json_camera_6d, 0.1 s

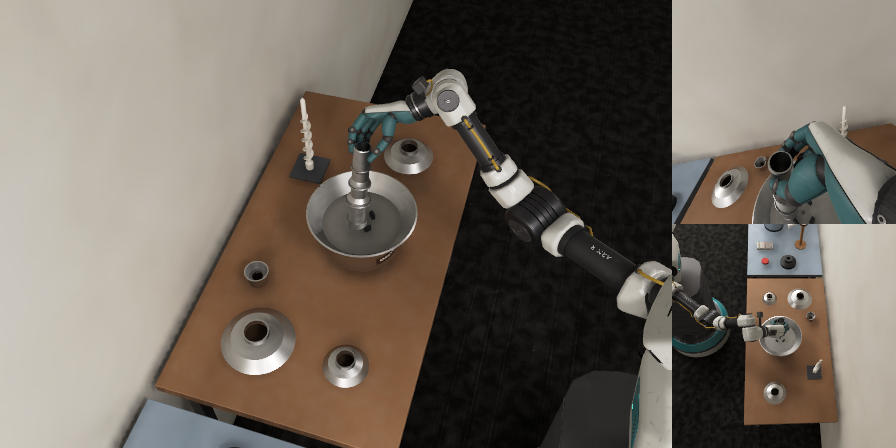R 56 -155 1457, -44 88 15, -79 -47 39, 30, tips 15 23 124, 21 68 125, 4 68 125, -12 60 121, -28 65 109. Base. Camera 1397, -4 -61 -79
{"arm": {"position": [0.056, -0.155, 1.457], "rotation": [-0.416, -0.057, -0.908, -0.793, -0.465, 0.393], "gripper": 0.030, "thumb": [0.015, 0.023, 0.124], "index": [0.021, 0.068, 0.125], "middle": [0.004, 0.068, 0.125], "ring": [-0.012, 0.060, 0.121], "little": [-0.028, 0.065, 0.109]}, "base": [0.000, 0.000, 0.000]}

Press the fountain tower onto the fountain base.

{"arm": {"position": [0.055, -0.153, 1.458], "rotation": [-0.440, 0.003, -0.898, -0.794, -0.468, 0.387], "gripper": 0.016, "thumb": [0.017, 0.052, 0.115], "index": [0.020, 0.053, 0.120], "middle": [0.005, 0.057, 0.121], "ring": [-0.012, 0.059, 0.120], "little": [-0.028, 0.065, 0.109]}, "base": [0.000, 0.000, 0.000]}
